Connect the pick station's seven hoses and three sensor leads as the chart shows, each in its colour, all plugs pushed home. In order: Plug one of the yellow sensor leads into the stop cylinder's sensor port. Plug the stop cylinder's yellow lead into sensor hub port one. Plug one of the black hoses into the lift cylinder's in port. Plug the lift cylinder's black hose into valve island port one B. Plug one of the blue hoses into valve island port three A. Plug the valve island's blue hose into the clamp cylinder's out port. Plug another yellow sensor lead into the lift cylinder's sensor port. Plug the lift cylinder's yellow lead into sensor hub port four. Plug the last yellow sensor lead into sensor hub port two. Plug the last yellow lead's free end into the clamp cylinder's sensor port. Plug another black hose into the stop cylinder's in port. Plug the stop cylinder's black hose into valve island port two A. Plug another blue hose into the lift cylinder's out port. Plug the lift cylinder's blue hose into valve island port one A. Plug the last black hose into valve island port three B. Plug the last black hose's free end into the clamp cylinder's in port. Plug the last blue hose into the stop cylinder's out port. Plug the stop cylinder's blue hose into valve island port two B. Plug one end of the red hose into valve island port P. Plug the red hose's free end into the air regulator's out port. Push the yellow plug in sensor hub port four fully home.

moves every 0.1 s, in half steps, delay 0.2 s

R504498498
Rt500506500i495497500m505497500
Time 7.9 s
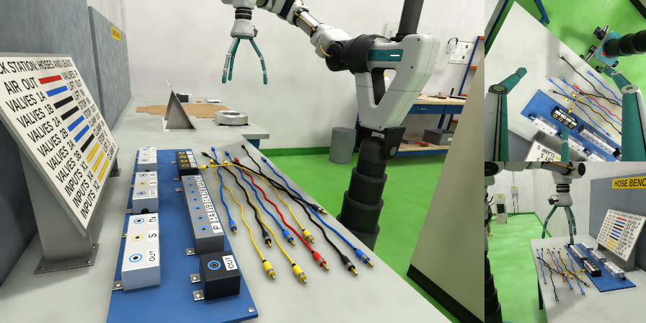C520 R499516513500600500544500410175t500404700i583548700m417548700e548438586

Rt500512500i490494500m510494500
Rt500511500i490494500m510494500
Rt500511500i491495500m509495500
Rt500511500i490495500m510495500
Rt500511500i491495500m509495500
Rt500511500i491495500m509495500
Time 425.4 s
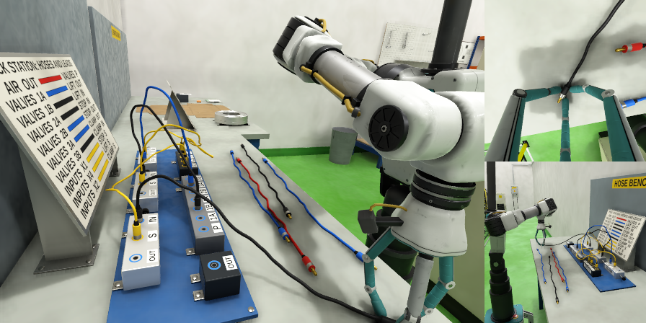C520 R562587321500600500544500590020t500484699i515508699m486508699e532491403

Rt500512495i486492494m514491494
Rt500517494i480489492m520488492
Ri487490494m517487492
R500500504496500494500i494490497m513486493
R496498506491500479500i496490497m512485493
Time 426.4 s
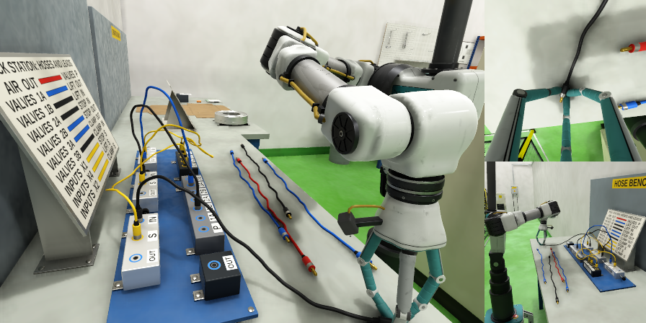C520 R562587322515599493544500590009t500485699i505506696m492508698e524497410

R490502507477500451500i498490498m510483493
R492504506479500453500
R492506504477500451500
R494502504480500459500i500490499
R496492502
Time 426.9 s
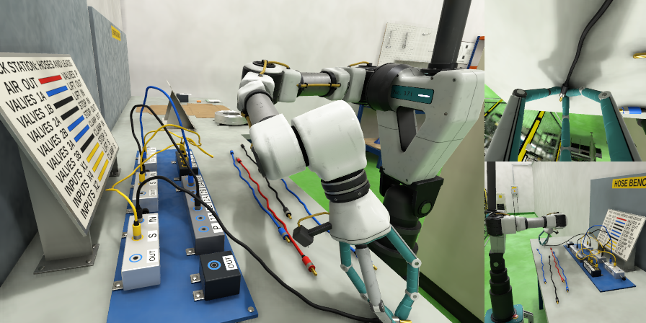C520 R561586322545586478544500590009t500484699i505505696m491506698e513515426

R500474500496500494500
R506456496505500512500t499515495i502491500m507489496
R508442496511500525500t499513496i502494500m503492498
R510438495514500531500m502493498
R510448497515500527500t500515495
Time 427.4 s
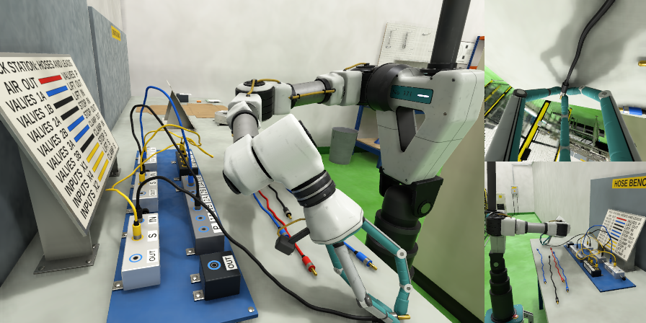C520 R561583322558577472544500590009t500485699i509504697m493503697e511524432

Rt500516494i499493498
R504484498506500508500
Rt500514495
hold
hold
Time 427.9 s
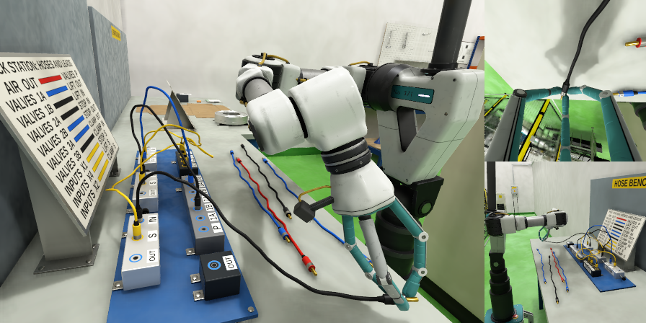C520 R562575322545586478544500590010t500486698i510505698m493505697e513509426

hold
hold
R496502502503496510500
R492508504509492523500
R486518507516486539500
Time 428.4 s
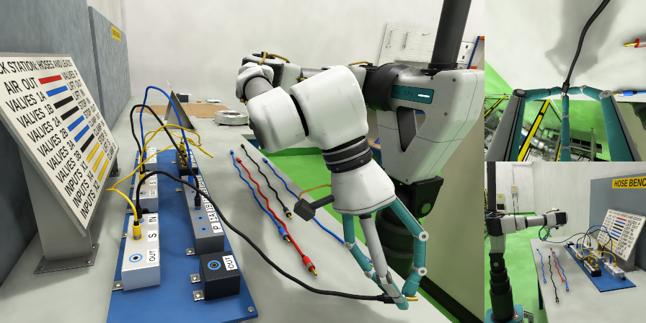C520 R561575322545587478544500590010t500486698i510505698m493505697e513508426

R484530507519484547500m501491498
R484542507516486541500
R488548503510490529500
R494542504e513496481
R498530502
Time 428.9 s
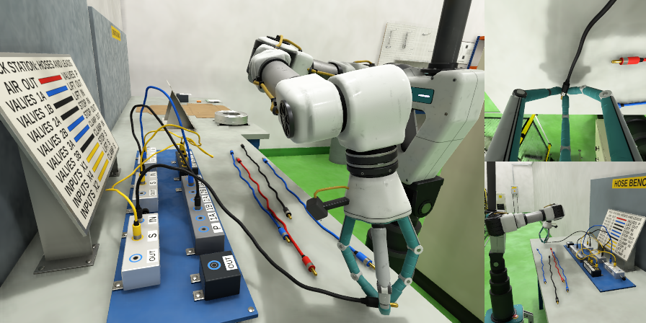C520 R557581324524597491536500593010t500486698i510505698m493505697e518499418

hold
R502506500500500502500
R502500500i498491498
hold
hold
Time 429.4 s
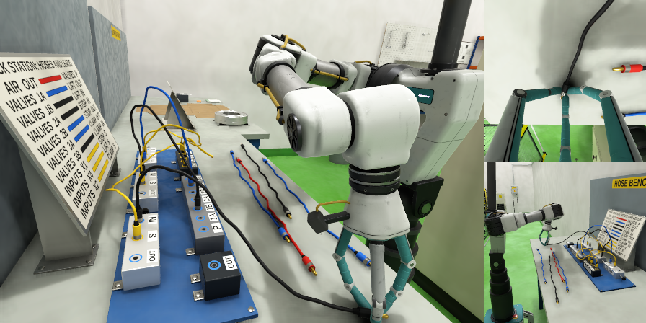C520 R556586325520598492534500594010t500486698i510505698m493505697e520499415

R502498500t500510497i498493499m500494499
Rt500504499i499498500m500498500
Rt500499500i501500500m499500500
Rt500499500i502500500m499501500
Rt500499500i502500500m498501500
Rt500498500i503501500m498501500
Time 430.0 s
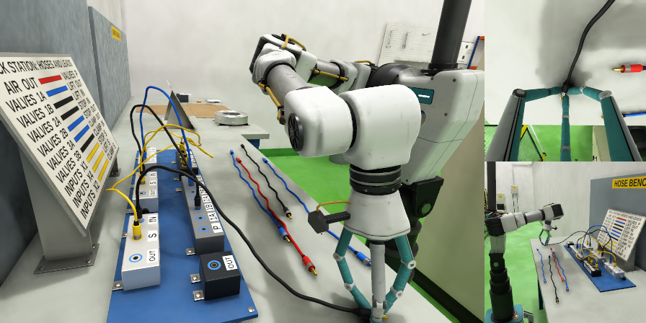C520 R556586325520598492534500594012t500484699i510506698m492505698e520499415

Rm498501500
hold
Ri503502500m495502501
Rt500499500i504502500m494503501
R502496500i503502501m495502501
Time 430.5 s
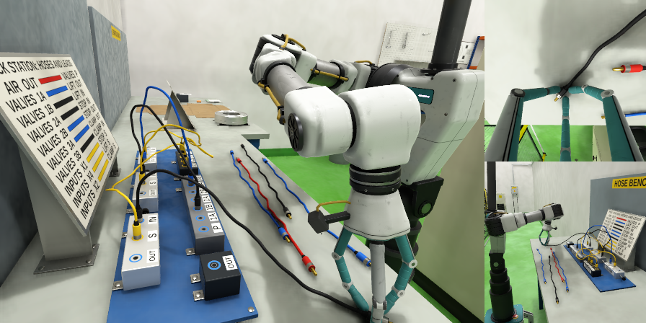C520 R556586325520598492534500594018t500481699i513507698m490507698e520499415

R502486500
R502474500502500502500t500499501m498501501
R506460498505500514500
R510454497509500526500i501500500
R510462497509500526500
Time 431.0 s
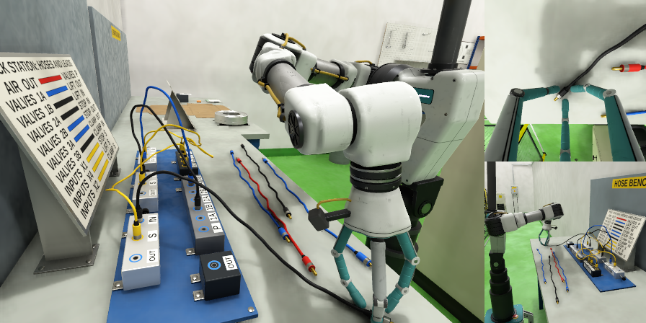C520 R556584325519598493534500594026t500480699i517510699m484510699e520498415

R508478498
hold
hold
hold
hold
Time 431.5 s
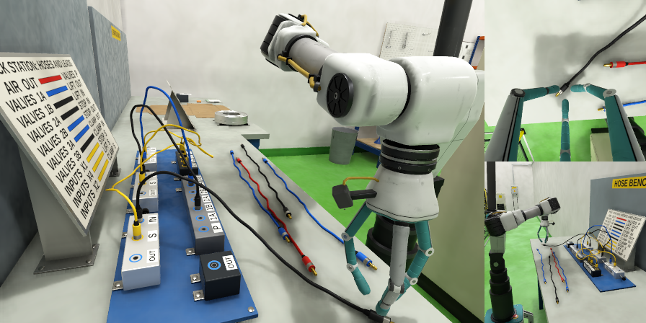C520 R556579324507600497534501594028t500480700i518510699m483510699e526489411

hold
R504504498502506502500
R508508498504514506500
R512514497504522508500
R514518495503526510500
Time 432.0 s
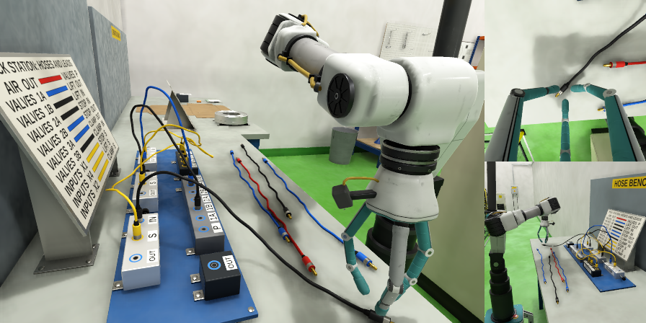C520 R556579325506600497536500593028t500480700i518510699m483510699e526489411

R512524495504524508500
R510526497504520506500
R506526498504514504500
R504524500
R502520500
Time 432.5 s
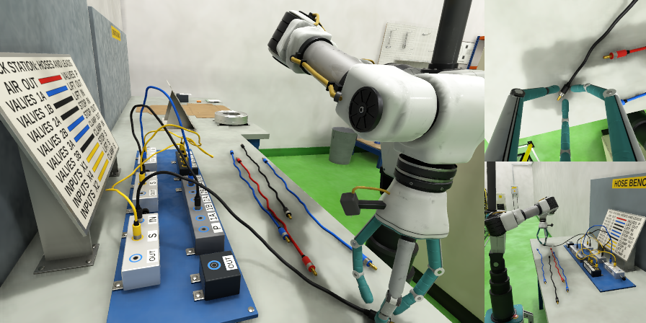C520 R557583324501600500550500587028t500480700i518510699m483510700e530488406

R502516500
hold
hold
hold
Rt500502500i499500500m501499500
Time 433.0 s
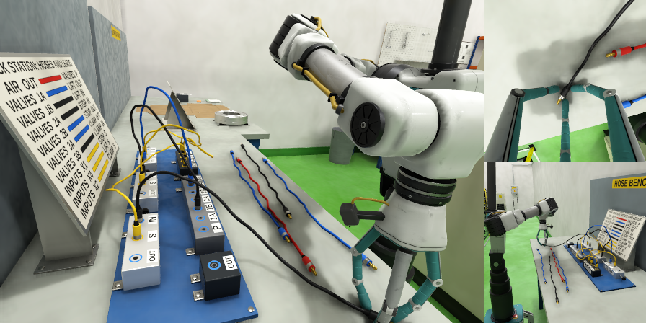C520 R558587324500600500552500586027t500480700i518510699m483510699e531490405

Rt500505500i496498500m504497500
Rt500505500
Rt500505500i496498500m504497500
Rt500501500i496498500m504498500
Ri501500500m504497500
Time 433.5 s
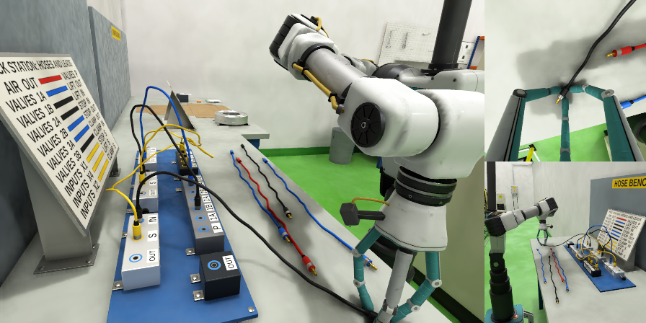C520 R558587324500600500552500586021t500483700i515509699m486508699e530490405

Rt500506498i494496498m506496498
Rt500513496i486492495m512493495
Rt500518493i479487491m518489491
R498500504493500490500t500518494i482486492m514489493
R496498506485500475500i491487495m509487495
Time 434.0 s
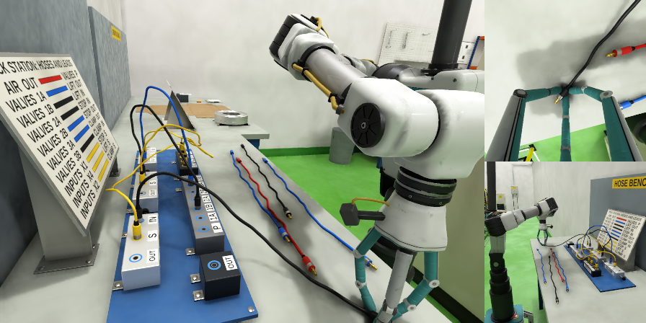C520 R558587324500600500552500586011t500485699i509508698m494507698e530490405

R492498508478500463500i493487495
R487498509474500457500m508486495
R489498509474500455500i494486495m508485495
R490500507472500454500
R490500507472500454500
